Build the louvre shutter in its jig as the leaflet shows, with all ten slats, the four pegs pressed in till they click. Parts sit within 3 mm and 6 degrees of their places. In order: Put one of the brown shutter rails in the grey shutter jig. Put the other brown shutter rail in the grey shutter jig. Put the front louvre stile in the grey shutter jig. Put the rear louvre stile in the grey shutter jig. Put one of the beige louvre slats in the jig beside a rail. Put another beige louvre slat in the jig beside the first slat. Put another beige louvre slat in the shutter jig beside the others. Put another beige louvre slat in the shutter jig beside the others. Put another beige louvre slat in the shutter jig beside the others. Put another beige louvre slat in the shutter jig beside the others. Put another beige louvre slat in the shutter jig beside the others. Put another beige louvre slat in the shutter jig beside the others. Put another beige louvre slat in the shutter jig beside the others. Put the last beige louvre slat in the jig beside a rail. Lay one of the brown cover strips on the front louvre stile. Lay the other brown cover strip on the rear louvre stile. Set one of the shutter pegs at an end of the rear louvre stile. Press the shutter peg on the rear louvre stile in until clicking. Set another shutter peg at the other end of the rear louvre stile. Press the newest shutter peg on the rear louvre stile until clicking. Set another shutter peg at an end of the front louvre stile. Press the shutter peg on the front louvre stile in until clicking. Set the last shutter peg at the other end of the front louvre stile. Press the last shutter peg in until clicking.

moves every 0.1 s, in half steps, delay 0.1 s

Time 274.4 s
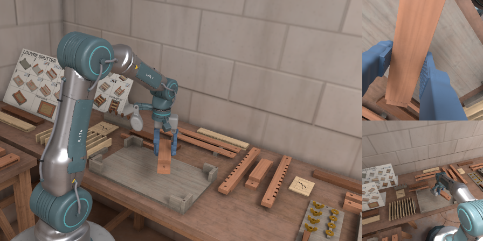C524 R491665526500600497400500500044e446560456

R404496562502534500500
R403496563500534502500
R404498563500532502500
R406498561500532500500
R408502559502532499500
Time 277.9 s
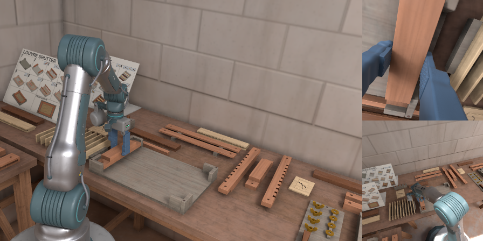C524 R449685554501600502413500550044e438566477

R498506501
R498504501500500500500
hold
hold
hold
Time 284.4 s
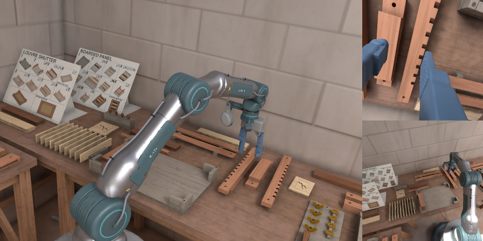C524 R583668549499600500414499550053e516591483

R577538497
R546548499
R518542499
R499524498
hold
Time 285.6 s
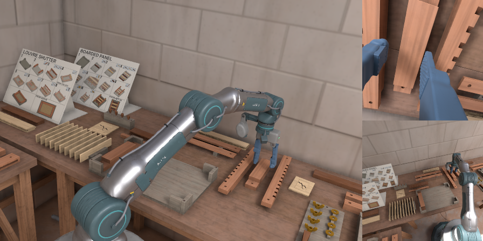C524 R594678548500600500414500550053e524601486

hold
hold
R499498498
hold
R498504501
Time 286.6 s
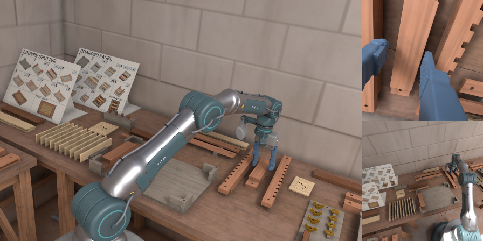C524 R594683550500600501413500550053e524602487

R499528498
R501526497
R501516497
hold
hold
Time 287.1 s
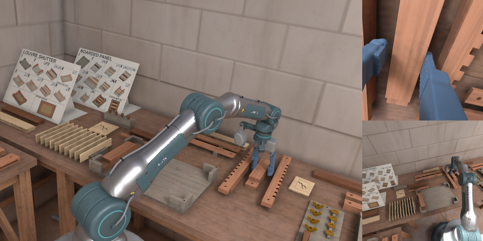C524 R595689549500600501413500550053e525604487

R498496497501500497480
hold
R497496499500500500500
hold
R497498499
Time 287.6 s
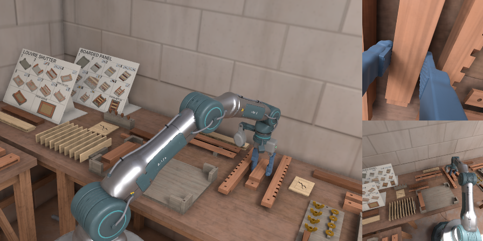C524 R595689549501600501413500550044e525603487

hold
hold
hold
R498470497
R496440498
R495408496
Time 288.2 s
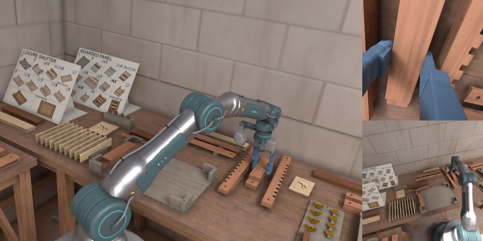C524 R595686549500600501413500550044e525603487

R486398492
R460408479
R431432464498500501500
R410460452
R404482449
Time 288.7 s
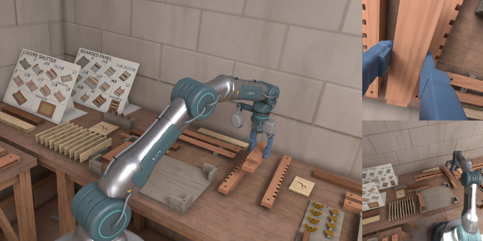C524 R582665543501600501413500550044e513586479

R400494446497500502500
R398496447
R399496447497500502500
R398496447
R398494447497500502500
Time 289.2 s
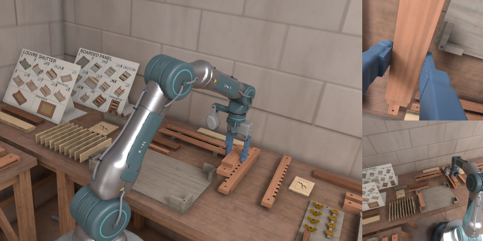C524 R557665529500600499413500550044e495569465

R398494448
R398494448497500502500
R401496448
R404498449498500504500
R411504454
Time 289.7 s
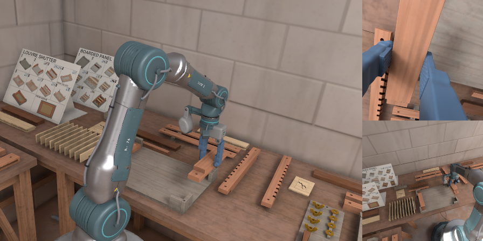C524 R531665516499600498413500550044e478561451

R438518469
R468528484498500501500
R490522494
hold
hold
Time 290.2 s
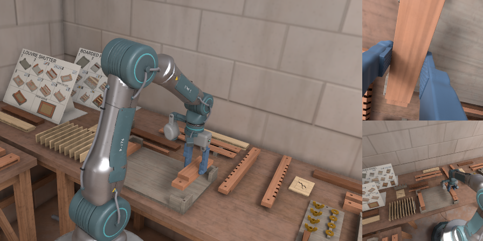C524 R523671511498600496413500550044e474559448

hold
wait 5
R497498499
hold
R499498498
hold
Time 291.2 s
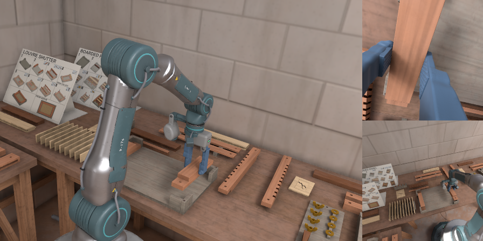C524 R522671511498600497413500550044e474559448

hold
R501512502
R504526502
R503526501
R499516498501502497500
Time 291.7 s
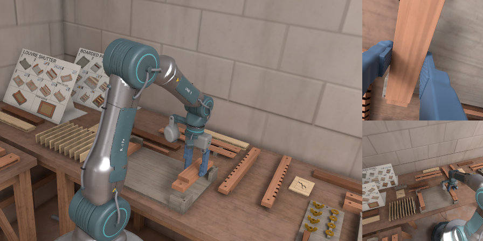C524 R523674512498600496413500550044e476560451

R497510499
R498508501502500499500
R501506502502498499500
R500508500503500498500
R500516500505500497500
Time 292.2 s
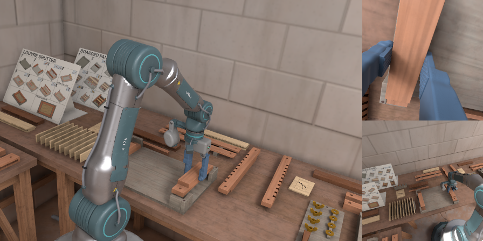C524 R523678512499600498413500550044e477560451

R502524499503500498500
R502526499
R502526499502500499500
R502520499
R502512499
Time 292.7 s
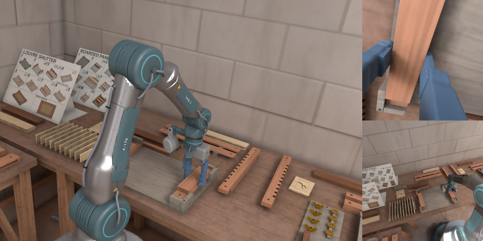C524 R524685512500600501413500550044e479561453

R502506499
R500504500
R500502500
hold
hold
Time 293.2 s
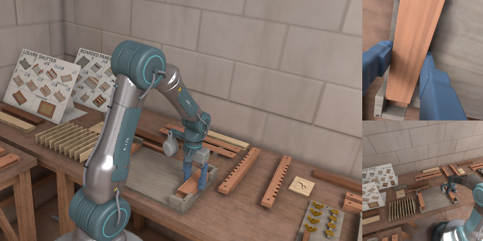C524 R524686512500600501413500550044e479561454

R499496498
hold
hold
hold
R499498498500500500510
R499498498500500500509
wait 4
R497484499
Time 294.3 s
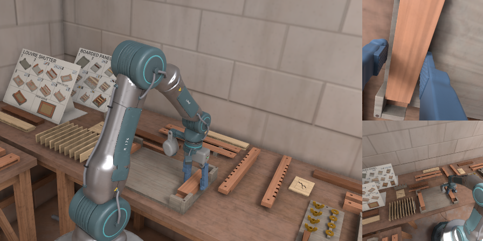C524 R524686512500600501413500550053e479561454

R497466502
R498438501
R507420500500500500490
R536424507
R569444516
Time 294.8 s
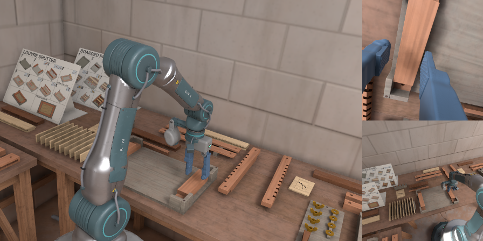C524 R527671513500600501413500550043e475560449

R595470524
R604490525500498500500
R607498526
R607498527501498497500
R607498527501498497500
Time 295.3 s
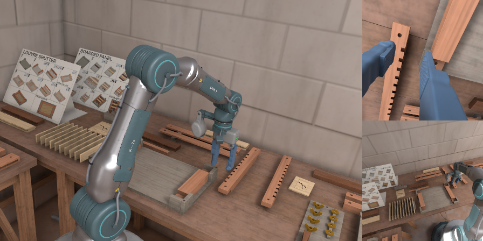C524 R553668520500600501413499549043e491566459

R606498526
R606498526501498497500
R607498528501498497500
R606500527501498497500
R606500527501498497500
